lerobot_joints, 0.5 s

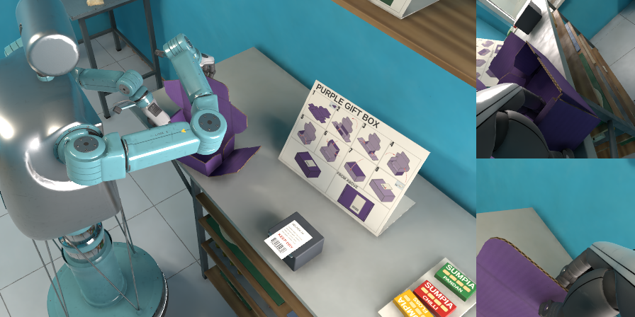R joints 87 11 -73 95 49 -87 59, 520 40 1045, 0 -1 -100, 94 33 0, 0, tips 16 39 123, 20 50 124, 6 51 125. L joints 25 39 -46 123 40 -65 -15, 385 106 826, 16 7 -98, -38 92 0, 34, tips 15 -33 123, 21 -78 125, 5 -85 125. Torso joints 311. Base. Camera -55 -1107 2091, 35 57 -74, 85 -53 -1
{"right_j1.pos": 87.3, "right_j2.pos": 10.8, "right_j3.pos": -73.0, "right_j4.pos": 95.4, "right_j5.pos": 49.4, "right_j6.pos": -87.5, "right_j7.pos": 58.5, "right_grip.pos": 0, "right_thumb_x.pos": 16.5, "right_thumb_y.pos": 38.9, "right_thumb_z.pos": 123.1, "right_index_x.pos": 20.5, "right_index_y.pos": 50.2, "right_index_z.pos": 124.1, "right_middle_x.pos": 5.7, "right_middle_y.pos": 51.4, "right_middle_z.pos": 125.1, "left_j1.pos": 24.8, "left_j2.pos": 38.9, "left_j3.pos": -45.7, "left_j4.pos": 122.8, "left_j5.pos": 39.7, "left_j6.pos": -64.7, "left_j7.pos": -14.7, "left_grip.pos": 35, "left_thumb_x.pos": 15.4, "left_thumb_y.pos": -32.9, "left_thumb_z.pos": 122.9, "left_index_x.pos": 21.3, "left_index_y.pos": -78.1, "left_index_z.pos": 125.1, "left_middle_x.pos": 4.6, "left_middle_y.pos": -84.9, "left_middle_z.pos": 125.0, "t1.pos": 311.4, "forward.pos": 0.0, "left.pos": 0.0, "turn_left.pos": 0.0}

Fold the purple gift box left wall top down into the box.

{"right_j1.pos": 86.7, "right_j2.pos": 10.7, "right_j3.pos": -73.5, "right_j4.pos": 95.1, "right_j5.pos": 49.0, "right_j6.pos": -87.2, "right_j7.pos": 58.7, "right_grip.pos": 1, "right_thumb_x.pos": 25.9, "right_thumb_y.pos": 67.8, "right_thumb_z.pos": 109.0, "right_index_x.pos": 19.1, "right_index_y.pos": 33.5, "right_index_z.pos": 115.4, "right_middle_x.pos": 5.0, "right_middle_y.pos": 38.3, "right_middle_z.pos": 117.9, "left_j1.pos": 25.1, "left_j2.pos": 39.0, "left_j3.pos": -45.7, "left_j4.pos": 122.5, "left_j5.pos": 40.4, "left_j6.pos": -64.5, "left_j7.pos": -15.3, "left_grip.pos": 10, "left_thumb_x.pos": 16.2, "left_thumb_y.pos": -41.6, "left_thumb_z.pos": 121.1, "left_index_x.pos": 20.4, "left_index_y.pos": -68.1, "left_index_z.pos": 124.5, "left_middle_x.pos": 4.6, "left_middle_y.pos": -80.8, "left_middle_z.pos": 125.0, "t1.pos": 311.0, "forward.pos": 0.1, "left.pos": 0.0, "turn_left.pos": 0.0}
